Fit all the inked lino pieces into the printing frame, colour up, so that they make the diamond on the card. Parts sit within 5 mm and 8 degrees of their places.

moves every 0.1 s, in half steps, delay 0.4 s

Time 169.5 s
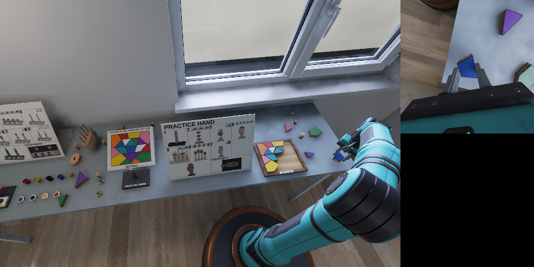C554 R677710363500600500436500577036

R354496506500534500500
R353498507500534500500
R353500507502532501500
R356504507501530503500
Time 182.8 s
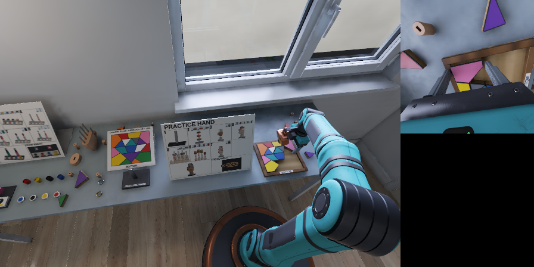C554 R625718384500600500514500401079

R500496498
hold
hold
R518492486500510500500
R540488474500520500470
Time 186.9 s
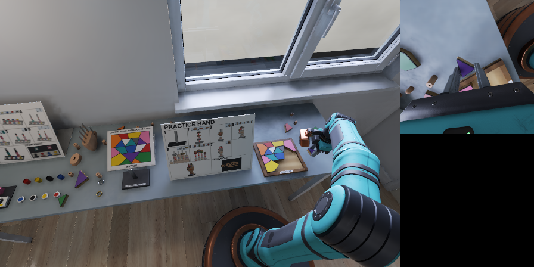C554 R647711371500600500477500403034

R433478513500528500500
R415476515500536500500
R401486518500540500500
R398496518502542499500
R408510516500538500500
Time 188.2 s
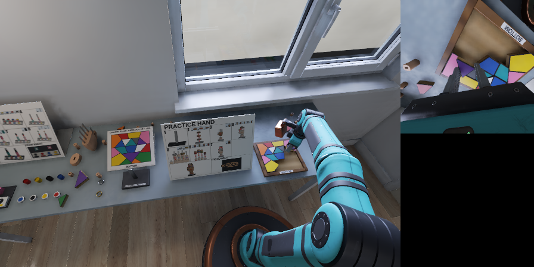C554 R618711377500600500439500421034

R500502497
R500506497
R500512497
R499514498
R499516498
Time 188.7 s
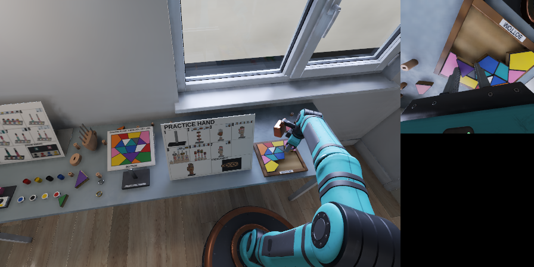C554 R617712377500600500438500421034

R499516498
R500512500
R498508501
hold
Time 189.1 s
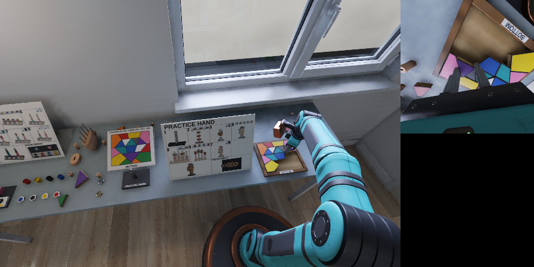C554 R617714377500600500438500421034

hold
hold
R499498498501500502509
hold
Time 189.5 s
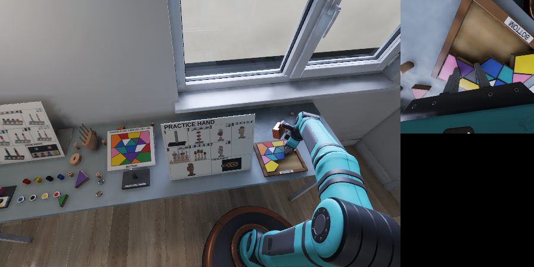C554 R617717377500600500438500421034

hold
hold
hold
R500490497
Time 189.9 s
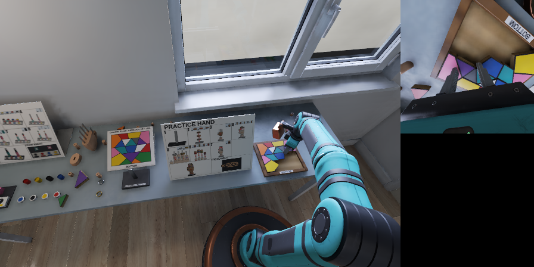C554 R617717377500600500438500421043

R500482497
R500482497
hold
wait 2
R481482482500502500500
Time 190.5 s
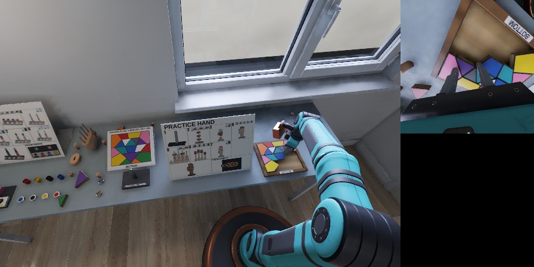C554 R617716377500600500438500421043

R459466464500506500500
R427444443502510499500
R404432431502512499500
R385422424500512500500
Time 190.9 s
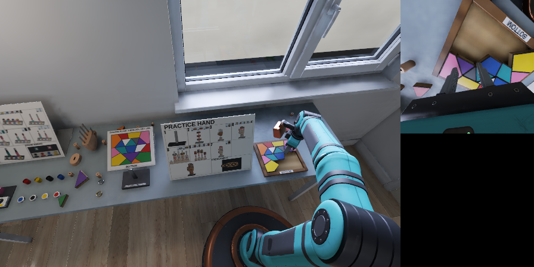C554 R617714377500600500438500421043

R373416420500510500500
R366416419499508501500
R360422419
R361444422
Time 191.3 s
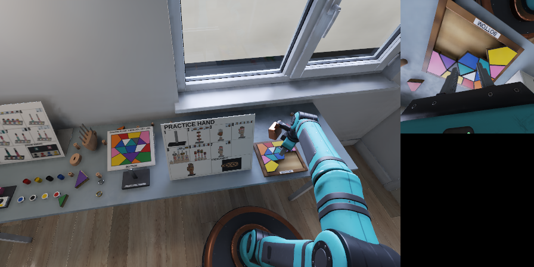C554 R602704367501600501433501425043

R362466428500498503500
R368488432500494503500
R374500438500492503500
R377508442500490503500
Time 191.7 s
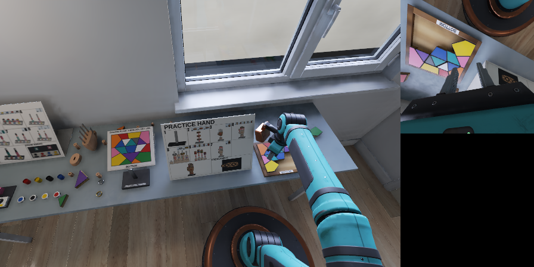C554 R582692355501600500431501428043

R378510446500490503500
R378510448500488503500
R378510450500488503500
R378512451498488504500
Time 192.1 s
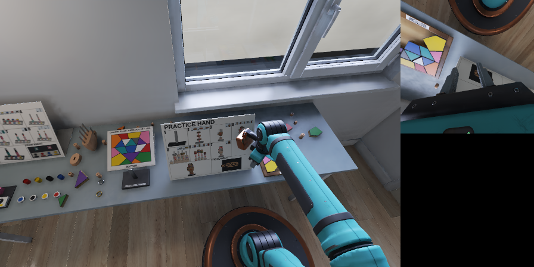C554 R558690343501600501434501425043

R374512452498490504500
R372514452497490502500
R365514454498492501500
R357514453
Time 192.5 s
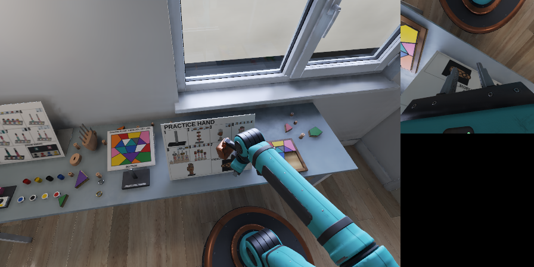C554 R540692335501600501438502421043

R346514452
R335514452500502503500
R328516452500506503500
R324516455500512503500
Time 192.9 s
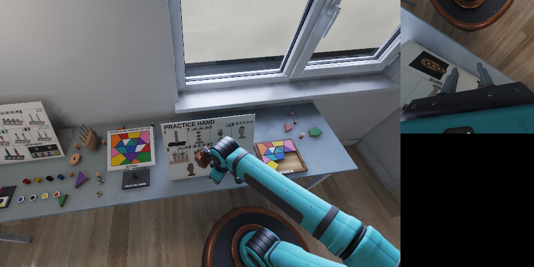C554 R518694327501600501443501418043

R324518456498516504500
R323516462498520504500
R323516466500522503500
R324516469498526501500
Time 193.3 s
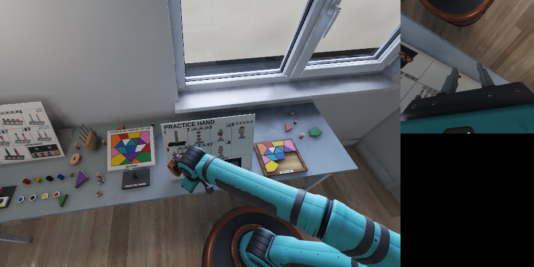C554 R487697319501600501441502420043

R326518473499528501500
R325518476499532501500
R327516481500534503500
R326516483500536503500
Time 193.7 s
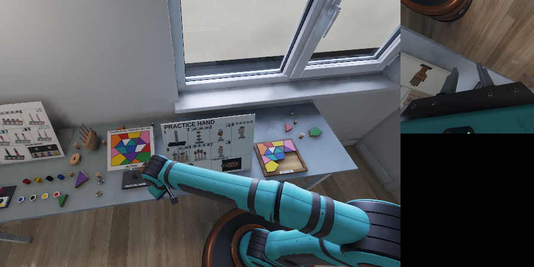C554 R462700313501600501432501426043

R328516489500536503500
R328518491499536502500
R328516495499538502500
R328516495499540502500
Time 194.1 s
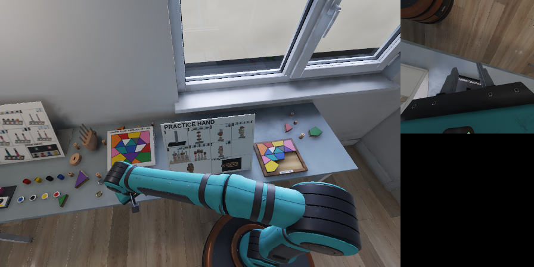C554 R433703309501600501420501440043

R329516499501540503500
R331516501501540503500
R331516505499540502500
R333516508499542502500
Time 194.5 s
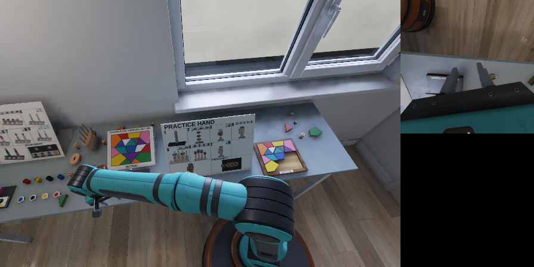C554 R400706308501600500408501461043

R340518511500540502500
R350518513500538502500
R372518514500532502500
R393516514500528502500
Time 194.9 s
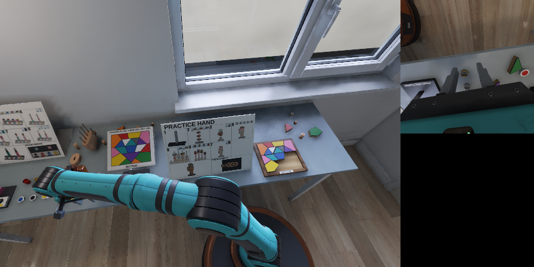C554 R371709308501600500401501484043

R424512513500520502500
R449506512500514502500
R475502508
hold
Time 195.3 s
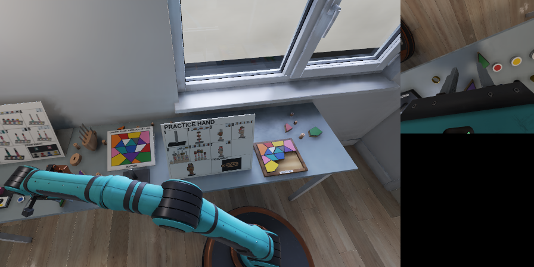C554 R348712311501600500400501505043

hold
hold
hold
hold
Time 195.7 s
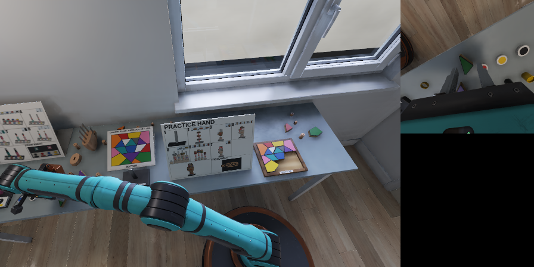C554 R341714312500600500401500511043

R504496500
R504494502
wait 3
R502500498
R502510500
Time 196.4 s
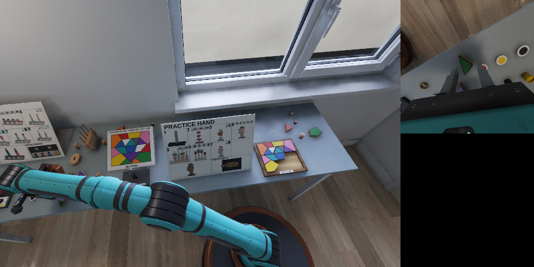C554 R341714312500600500401500511043

R502522502
R502526504
R504524502
R504516500
hold
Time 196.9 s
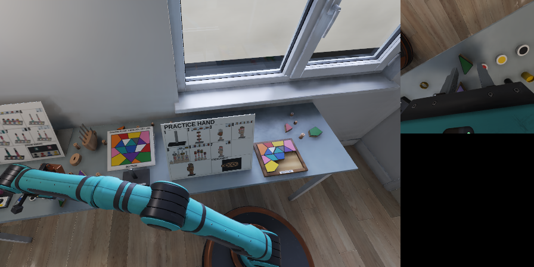C554 R341714313500600500401500511043

R502502500
hold
R502498500500500500483
hold
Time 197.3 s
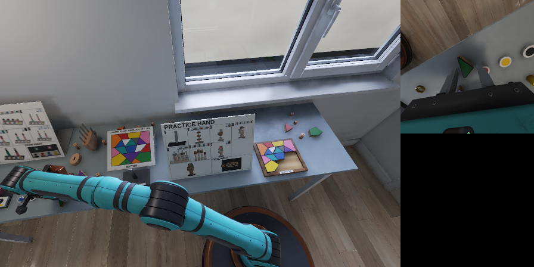C554 R341719313500600500401500511043

hold
hold
R502490498
R502482498
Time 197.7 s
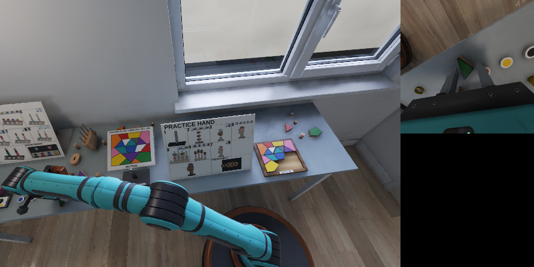C554 R341720313500600500401500511029

R502466500
R502450500
R502450500
R504464500
hold
